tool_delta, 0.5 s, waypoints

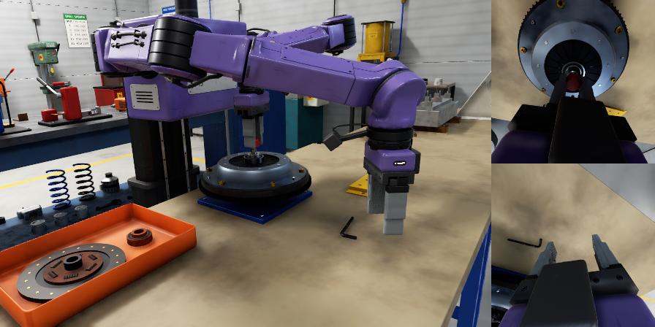R 222 265 560, 0 100 0, -2 0 -100, 72. L 12 201 898, 0 100 0, 52 0 85, 27. Base. Camera 361, -1 28 96, 100 5 0

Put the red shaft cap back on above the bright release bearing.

R499500500500500501500 L500500526501500500474 B500500500
